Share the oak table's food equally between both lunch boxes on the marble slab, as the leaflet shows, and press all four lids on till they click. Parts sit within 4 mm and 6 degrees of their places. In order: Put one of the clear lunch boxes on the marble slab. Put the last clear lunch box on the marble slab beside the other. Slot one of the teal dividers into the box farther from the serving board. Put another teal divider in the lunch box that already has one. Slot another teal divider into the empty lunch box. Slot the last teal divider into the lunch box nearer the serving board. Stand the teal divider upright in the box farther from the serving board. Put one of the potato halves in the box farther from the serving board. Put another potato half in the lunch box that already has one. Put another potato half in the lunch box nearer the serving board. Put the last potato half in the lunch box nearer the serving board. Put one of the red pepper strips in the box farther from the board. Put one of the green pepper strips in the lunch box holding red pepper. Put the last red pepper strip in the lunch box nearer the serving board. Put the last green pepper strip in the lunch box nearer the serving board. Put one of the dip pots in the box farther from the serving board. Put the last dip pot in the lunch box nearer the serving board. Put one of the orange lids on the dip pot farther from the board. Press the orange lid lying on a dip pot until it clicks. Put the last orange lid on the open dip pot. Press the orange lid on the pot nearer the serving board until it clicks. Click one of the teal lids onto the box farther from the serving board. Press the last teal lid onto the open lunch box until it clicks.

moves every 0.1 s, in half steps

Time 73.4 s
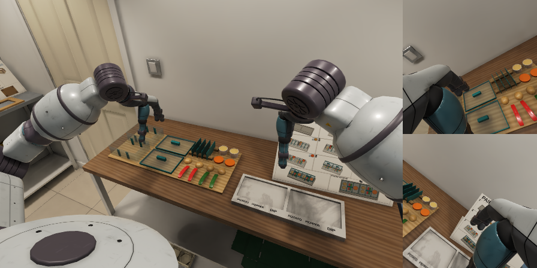C535 R553601376499600501532500595119t521486652i530630654m506630655e618596275 L448612428500600500468500405119t522514652i530370654m506370654e339610378

hold
R500496500 L500496500
R499488498e499504511 L500488500e508508506
R499476498e499502515 L499476498e514508510
R500468500e497494516 L499466498e518500509
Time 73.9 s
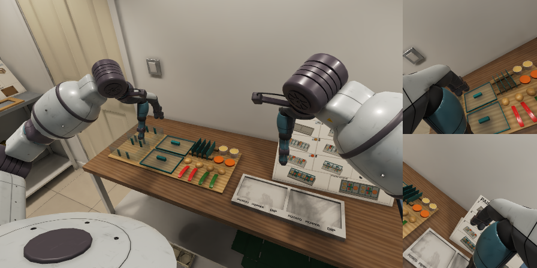C535 R553597376499600501532500595119t521486652i530630654m506630655e618596277 L448609428500600500468500405119t522514652i530370654m506370654e340611379

R499460498e497484516 L499458498e517488507
R497446499502500499500e494472515 L502446499e519476506
R499444498e494468513 L500446500e519474506
R500448500e495466510 L500448500e516472503
R501452502e494464508 L500452500502500499500e513468502
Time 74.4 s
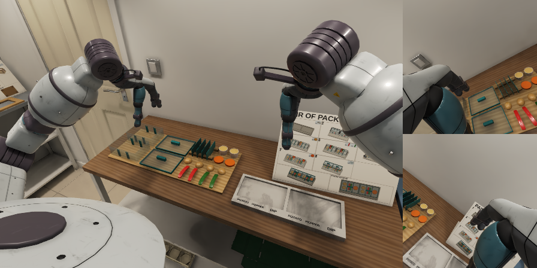C535 R553583375499600501532499595119t521486652i530630654m506630655e616589280 L448595427501600500468500405119t522514652i530370654m506370654e345606381

R501454502e496464506 L500454500e511466501
R500454500e495464504 L500456500e511466501
R499462498e497468503 L500462500e509470501
R499460498e497468503 L500460500e511470501
R500456500e496462501 L500454500e511466501
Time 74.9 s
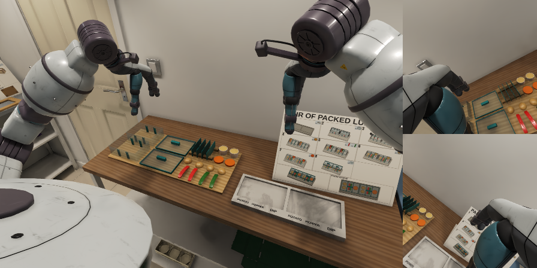C535 R553572375499600501532499595119t521486652i530630654m506630655e615580281 L448583427501600500468501405119t522514652i530370654m506370654e347597381

R500456500e496462501 L500456500e508466499
R500460500e496464501 L499462498e508466497
R500454500e496462501 L499456498e510462499
R500452500e496458499 L500452500e510462499
R499458498e495462497 L500458500e508464497
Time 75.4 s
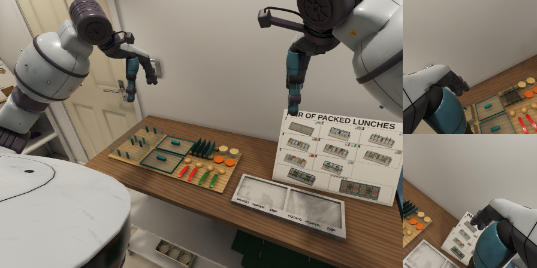C535 R553560375499600501532499595119t521486652i530630654m506630655e614570281 L448571427501600500468501405119t522514652i530370654m506370654e349588381

R500464500e497466497 L500464500e505468496
R500464500e497466497 L500464500e507470496
R500460500e494460496 L500458500e509464495
R500458500e494458494 L500458500e508464493
R500458500e494458494 L500460500e508464493
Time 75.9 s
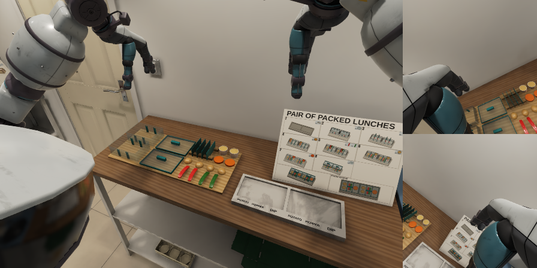C535 R553549375499600501532499595119t521486652i530630654m506630655e613560280 L448561427501600500468501405119t522514652i530370654m506370654e351579379

R501464502e494464494 L500466500501500502500e510470492
R501478502e494468489 L501478502e507476489
R501490504e497480491 L501488504e508488491
R501500504498500501500e497496499 L501502504498500501500e509504497
R501506504 Le509512503
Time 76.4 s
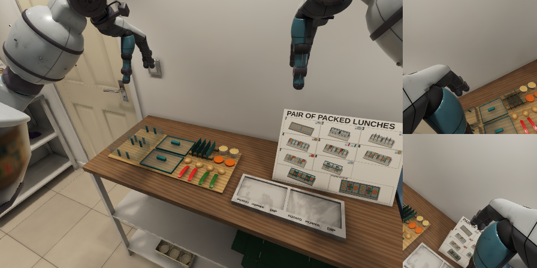C535 R553546376499600500532500595119t521486652i530630654m506630655e611553279 L448557427500600500468500405119t522514652i530370654m506370654e353575377

hold
L500494500
hold
hold
B501502498
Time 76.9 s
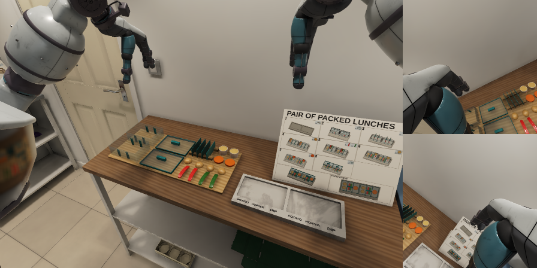C535 R553546376499600500532500595119t521486652i530630654m506630655e611554279 L448557428500600500468500405119t522514652i530370654m506370654e354576378

B504506494
B507512488
B510517483
B513521479
B515525475
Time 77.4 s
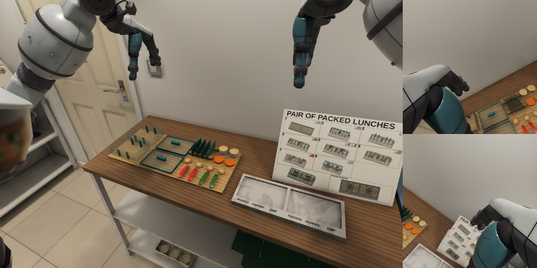C535 R555546377499600500538500593119t521486652i530630654m506630655e608554278 L453557435500600500462500407119t522514652i530370654m506370654e355576388

B517529471
B519532468
B521534466
B523536464
B523537462
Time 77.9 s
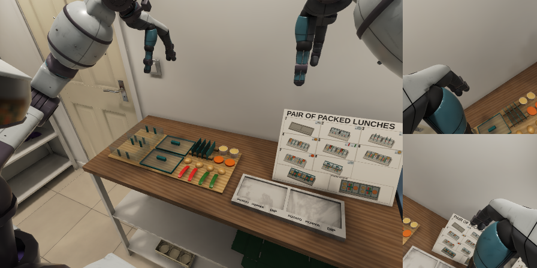C535 R558546379499600501549500587119t521486652i530630654m506630655e599554274 L464557449500600500451500413119t522514652i530370654m506370654e361576413

B523537462
B523537462
B523536463
B522535465
B520533468
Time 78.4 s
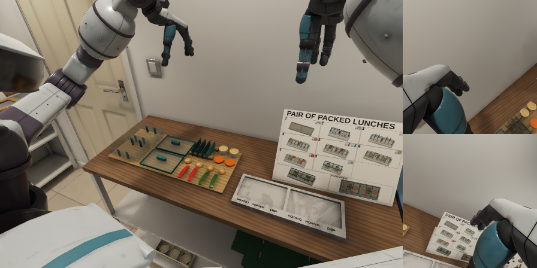C535 R562546380499600501560500580119t521486652i530630654m506630655e589554271 L478557462500600500440500420119t522514652i530370654m506370654e372576441

B518530470
B516526473
B514522477
B511518482
B508513487
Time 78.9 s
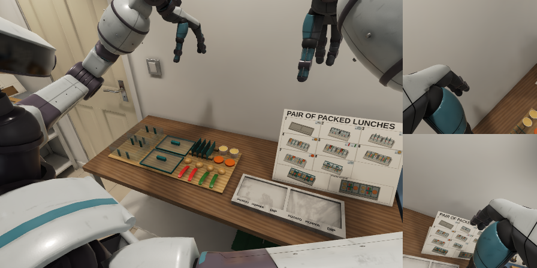C535 R565546381499600501567500574119t521486652i530630654m506630655e581554269 L488557470500600500433500425119t522514652i530370654m506370654e381576460

R500500497 B505508492
hold
hold
hold
hold
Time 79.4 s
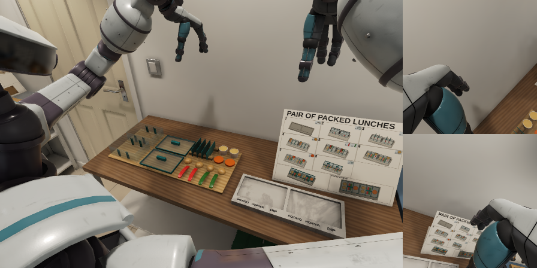C535 R566546381499600501567500574119t521486652i530630654m506630655e580554269 L490557470500600500433500426119t522514652i530370654m506370654e383576462

hold
hold
hold
hold
hold
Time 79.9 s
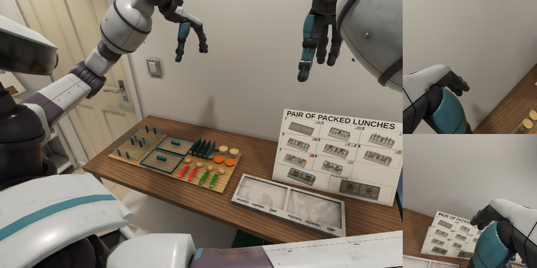C535 R565546381499600501567500574119t521486652i530630654m506630655e580554269 L489557471500600500433500426119t522514652i530370654m506370654e383576462

E502502
E513517
E531539
E544557
E542554
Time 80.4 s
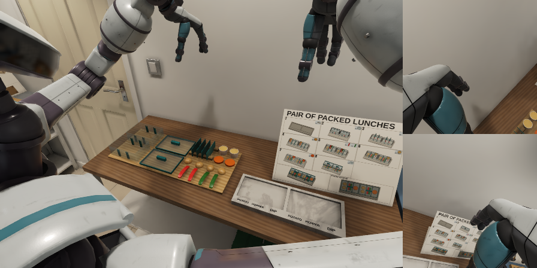C535 R565546381499600501567500574119t521486652i530630654m506630655e580554269 L489557471500600500433500426119t522514652i530370654m506370654e383576462

hold
hold
hold
hold
hold
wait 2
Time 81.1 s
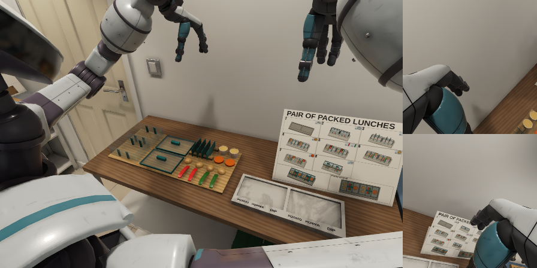C535 R565546381499600501567500574119t521486652i530630654m506630655e580554269 L490557471500600500433500426119t522514652i530370654m506370654e383576462

R493516500493494504500t500501500i500499500
R486536499485484509500t500507502i500496501m500497500e500500500
R480570498475474513500t500501500i500499500m500499500e501510502
R475596494469464519500t500502501i500497501m500496500
R468618489464458526500t500507501i500495501m500498500
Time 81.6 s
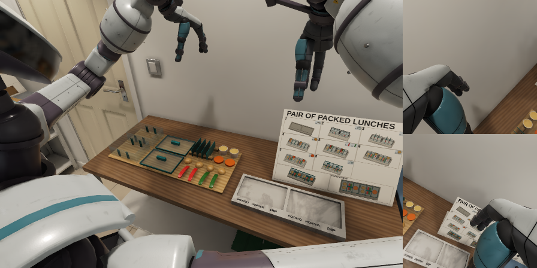C535 R560562379490597480549522584117t521490653i530626654m506628654e581557270 L489557471500600500433500426119t522514652i530370654m506370654e383576462

R464620482466454532500t500514503i500491503m500496501
R456620473467454538500t500502500i500498500m500498500
R451616464467454543500t500499499i500499499m500495500
R444606454470458551500i500502498
R441596444470466560500t500501499i500503498m500496500e496566486
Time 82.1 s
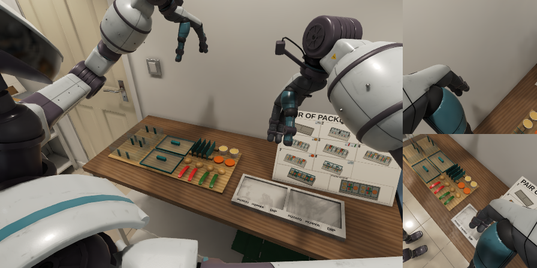C535 R546591368471579446497556583106t522495653i530621655m506622655e581573272 L489557471500600500433500426119t522514652i530370654m506370654e383576462

R437580438472478566500i500500499m500497500e495564473
R436558436471490569500t500507501i500496501
R435532439469504570500t500519502i500486502m500493500
R439508445466514567500t500503500i500498500m500498500
R442488458461522563500i500499499m500497500e489534451
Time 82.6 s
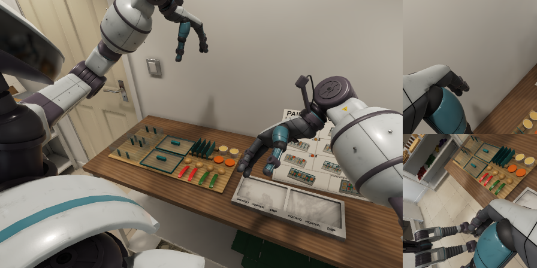C535 R528600352437534430459562567088t521507654i530615656m506616655e579589263 L490557471500600500433500426119t522514652i530370654m506370654e383576462

R445474467455528557500t500497499i500503499m500498500
R450460483450530553500t500512500i500493501m500494500
R456456493448530550500t500501500i500499500m500498500
R462452506444528547500i500497500m500498500e492510463
R464450514442524547500t500495499i500500499m500498500e494504466
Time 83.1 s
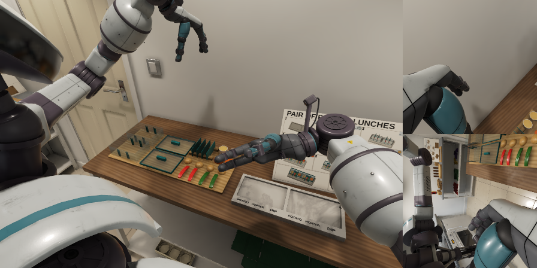C535 R515586351420472447444567549087t521505654i530613655m506613655e576594252 L490557471500600500433500426119t522514652i530370654m506370654e383576462

R468452524439520546500i500498500e495506475
R472454531438516544500t500503500i500497500m500496500e494508478
R474458539437512542500t500504500i500499500m500499500e495508484
R476462542434508542500t500512500i500494500m500496499e496508489
R478470548434504542500t500501500i500501500m500499500e497510495
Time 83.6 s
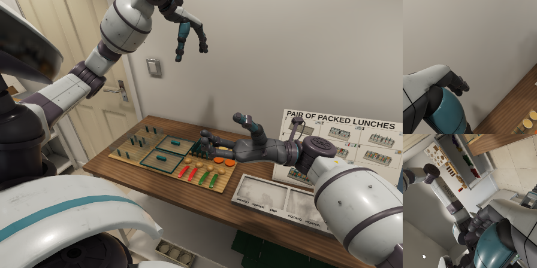C535 R509573362437424486423560519075t522512653i530608655m506608654e575596248 L490557471500600500433500426119t522514652i530370654m506370654e383576462

R477474551434500542500t500501500i500498500m500496500e498510501
R476482557433496540500t500498500i500497499e498512508
R473490560433492540500t500508500i500495500e500512512
R471496561436490541500t500501500i500501500e500514519
R470504562436488541500t500503500i500499500m500496500e500516523
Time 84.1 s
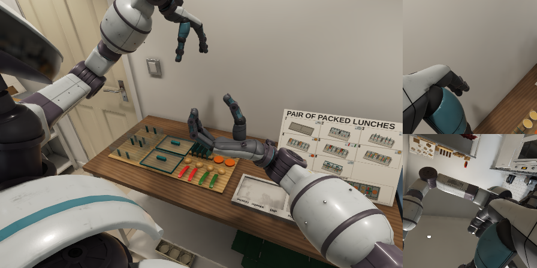C535 R503569379468411533405529486071t521515653i530607655m506605654e575599251 L489557471500600500433500426119t522514652i530370654m506370654e383576462

R464508564435484539500i500496500m500496500e500516528
R459516564435482539500t500503500i500496500m500495500e501518532 L500500500
R455524564437480538500i500495500e499520538
R449528563437478538500t500504500e498520543
R442534563437476538500t501516498i500489499m500495499e497520549
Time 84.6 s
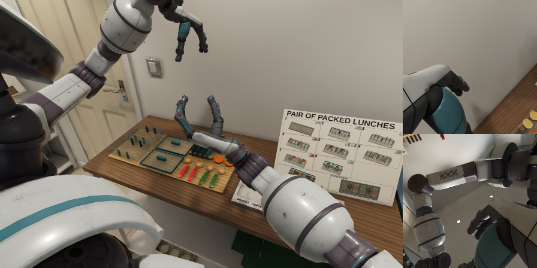C535 R493575398486435574408481466062t521518653i530600655m506600655e575605261 L490557471500600500433500426119t522514652i530370654m506370654e383576462

R435540562435476536500t500501500i500498500m500497500e494524552
R428544562436474534500t500501500i500497500m500496500e493526558
R422548561436474534500t500504500i500496500m500497500e491526563
R416554558435474532500t501517498i500488499m500495499e490526569
R409558554436472529500t500501500i500498500m500498500e486526574
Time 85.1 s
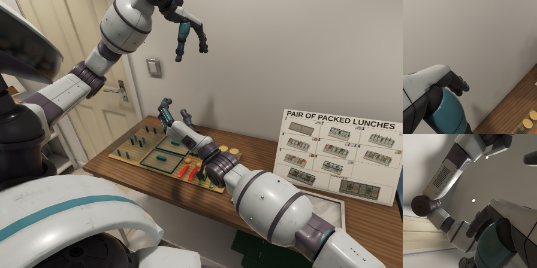C535 R472590415480480596429436471039t522532652i530589654m506593654e573612277 L490557471500600500433500426119t522514652i530370654m506370654e383576462

R405558552438472525500t499498500i500500501e482524579
R403558549438474521500i500502501m500500501e478524581
R402562547439474518500m500501500e475524583
R401564545440474513500t500506500i500495499m500498500e470526586
R404566546441476507500t500500501i500497500e464528587
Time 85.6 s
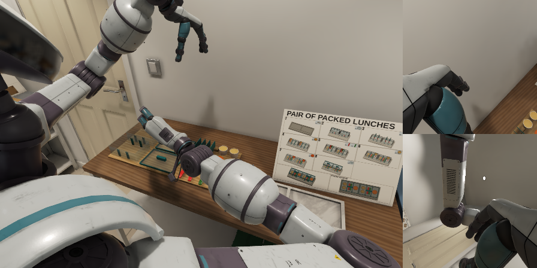C535 R446609427458526587445417498042t521529653i530589655m506593654e566619299 L490557471500600500433500426119t522514652i530370654m506370654e383576462

R404568546442476504500t500503501i500497500m500495500e448546585
R406572549441476498500m500495500e424576580
R413574557439478492500t500503500i500497500m500495500e423560590
R421578563440478485500m500495500e440504613
R437580577440480478500t501508498i500493498m500498499
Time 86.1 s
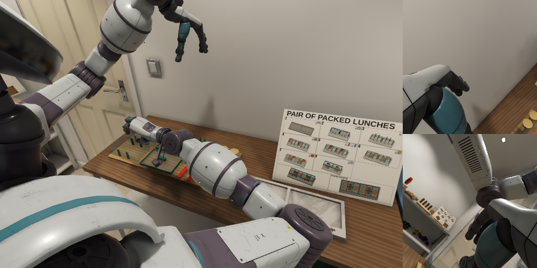C535 R423631440447567552437428529034t521531653i530585655m506586654e550629324 L489557470500600500433500426119t522514652i530370654m506370654e383576462

R458574593438480470500t500501500i500498500m500499500
R478566604439480464500t500503500i500497500m500497500
R500538600448482464500
R511518584457486467500t500504500i500496500m500496500e432410613
R511528549476492479500t500502500i500499500m500499500e455450564
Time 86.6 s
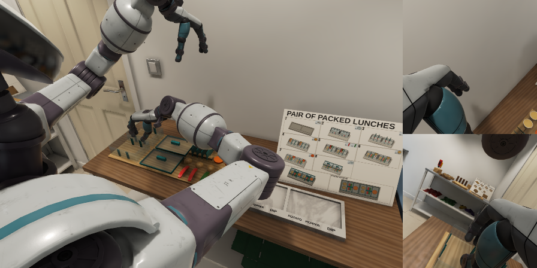C535 R420644462465593506416466542025t522535653i530580655m506582654e532609359 L489557471500600500433500426119t522514652i530370654m506370654e383576462

R505554516490498492500t501510497i500493498m500497499
R503562498t500499500i500499500m500499500
R503544498t500502500i500498500m500496500
R500524500t500501500i500499500m500499500
Rt501518495i500489496m500494498
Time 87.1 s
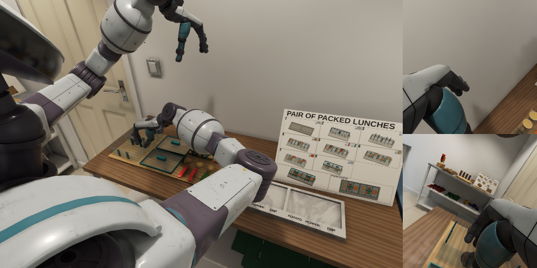C535 R421656462466594504416468543017t522540652i530576654m506579654e528613360 L490557471500600500433500426119t522514652i530370654m506370654e383576462

Rt499500501i500500501m500499501
Rt500503499i500498500m500498500
R502502499t499491503i500507502m500502501
R501514502502500499500t500497501i500500501m500498500
R499526505t500498501i500500501m500500501
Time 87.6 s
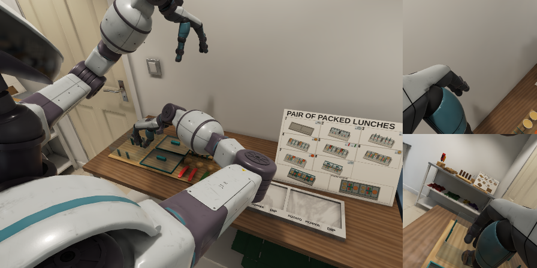C535 R421657463467594505415468542015t521541653i530576655m506577654e528614360 L490557471500600500433500426119t522514652i530370654m506370654e383576462

R498536504t501507498i500494498m500497499e491512501
R499538503t500500501i500499500m500499500
R500540500t500503500i500497500
R500536500t500506498i500495499m500498499
R503520501t500499500i500501500m500500501
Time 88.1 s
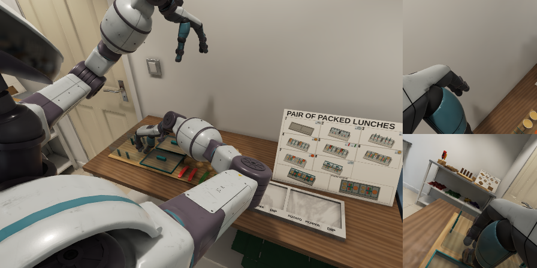C535 R421667463467594505415468542005t522547652i530570654m506574654e525618360 L490557471500600500433500426119t522514652i530370654m506370654e383576462

Rt500496501m500499501
R500500500i500505501m500500501
Rt500498501i500500501m500499500
Rt500504500i500496500m500495499
Rt500505500m500494500
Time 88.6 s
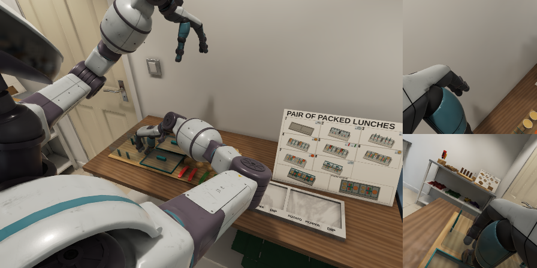C535 R421667463467594505415468542008t522544653i530572655m506572654e525619359 L489557471500600500433500426119t522514652i530370654m506370654e383576462

Rt500505500i500494500
Rt500504500i500496500m500495500
Rt500504500i500495500m500495500
Rt500502499i500497499m500499499
Rt501509497i500494498m500498498
Rt501515494i500490496m500496497
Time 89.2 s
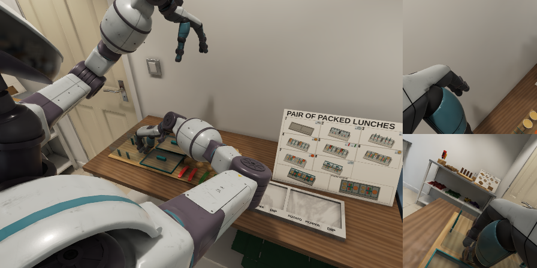C535 R421667463467594505415468542000t522547653i530568655m506568655e525619359 L489557471500600500433500426119t522514652i530370654m506370654e383576462

Rt502517493i500489495m500494497
Rt501517494i499488495
R500500500
Ri499489496
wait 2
R500468500
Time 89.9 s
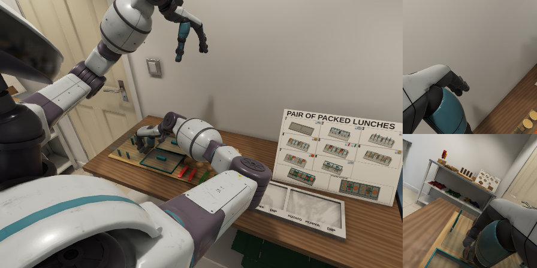C535 R421667463467594504415468543000t521549653i530567655m505567654e525619359 L490557471500600500433500426119t522514652i530370654m506370654e383576462

R499434498e517462509
R502410499e522446513
R504408495500500500500e523448507
R524416486e534456494
R547428474500500500500e548464476
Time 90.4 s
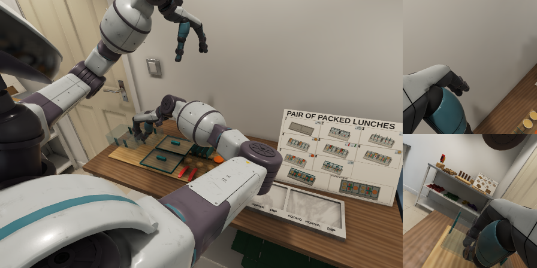C535 R424645461468595505415469543000t521549653i530568655m505568654e531607361 L489557471500600500433500426119t522514652i530370654m506370654e383576462

R577456461502500499500e566482454
R594480451e571496436
R603496446503500501500e571506425
R604496447e566506423
R601500447502500499500e560506422
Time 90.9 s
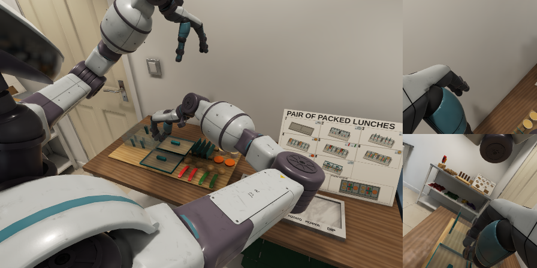C535 R449641449469595508415469542000t521549653i530568655m505568654e549604344 L490557471500600500433500426119t522514652i530370654m506370654e383576462

R601500447e556504422
R601498447e552502420
R604500447502498499500e548502420
R604500447e545502419
R603500446500500500500e541500420
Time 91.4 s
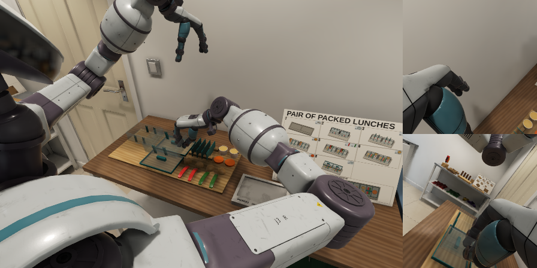C535 R476640435470595510415469542000t521549653i530568655m505568654e563605323 L490557471500600500433500426119t522514652i530370654m506370654e383576462

R603500446499500498500e536500420
R604498447e532496420
R604498447500500500500e528496422
R604500447500500500500e524496423
R603502446e521496427
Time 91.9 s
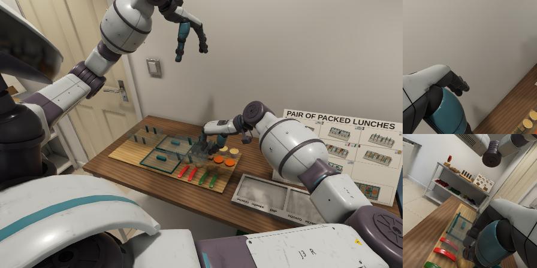C535 R503640421471595511414470542000t521549653i530568655m505568654e571604302 L490557471500600500433500426119t522514652i530370654m506370654e383576462

R604500447500500500500e519492430
R604500447e515492432
R604498447e513490436
R603500446e511490440
R604502447500498500500e509490445
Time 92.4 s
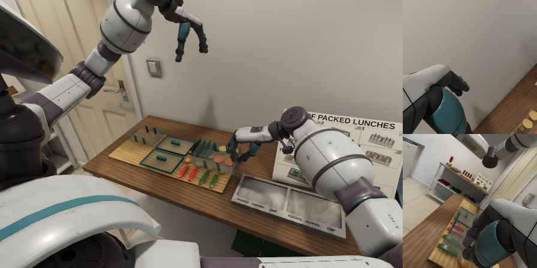C535 R529639407472595511414469542000t521549653i530568655m505568654e576602284 L490557471500600500433500426119t522514652i530370654m506370654e383576462

R602500448e507488449
R602500448e504488453
R604498447e505488457
R604500447e504488460
R604506447499500498500e503492466
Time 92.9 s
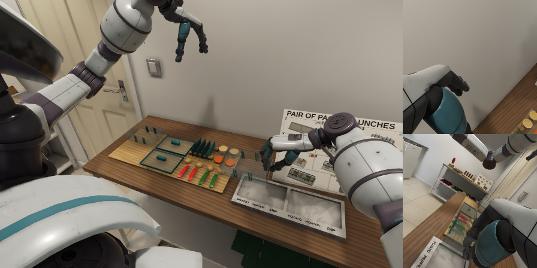C535 R556639393472595512414469541000t521549653i530568655m505568654e577598272 L489557471500600500433500426119t522514652i530370654m506370654e383576462

R598512450e501494471
R579534460e499504482
R555558472e496514493
R530570487e494522501
R510568497e493524504
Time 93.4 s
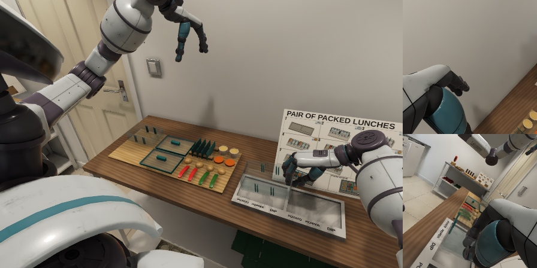C535 R572651385472595511414470541000t521549653i530568655m505568654e577600267 L490557471500600500433500426119t522514652i530370654m506370654e383576462

R500542500e495516503
R500512500e498504501
Re499498498
hold
R500502500
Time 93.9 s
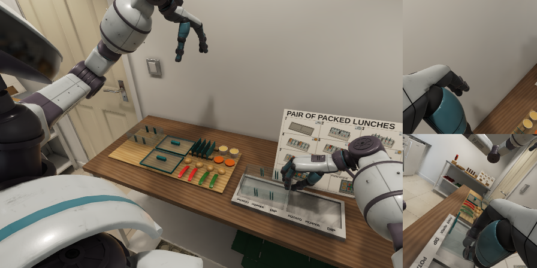C535 R571654385473596511414470541000t521549653i530568655m505568654e576602268 L489557471500600500433500426119t522514652i530370654m506370654e383576462

R499510503500504500500
R496518505499508498500
R493524504
R491526505500504500500
R491520505501500502500
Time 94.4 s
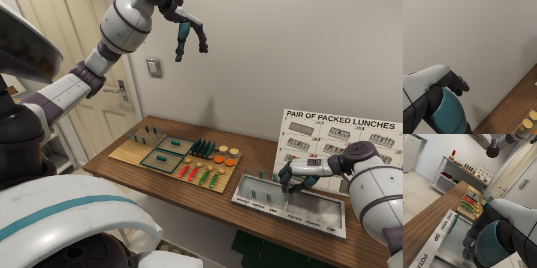C535 R570660386474596511415472545000t521549653i530568655m505568654e575604267 L489557471500600500433500426119t522514652i530370654m506370654e383576462

R493510504501496502500
R493504504501492502500
R493504504501492502500
R497506507491496505500
R502508508485502509500t502515495i499487495m501494497
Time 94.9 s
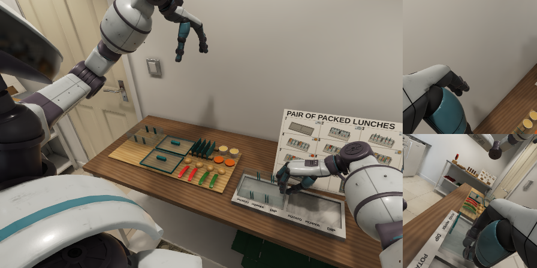C535 R569662388471595507414471542000t521549653i530568655m505568654e575606271 L489557471500600500433500426119t522514652i530370654m506370654e383576462

R506512506490502511500e500502523
R506518499500502512500
R507518496504502511500
R507514496506502510500
R502510496
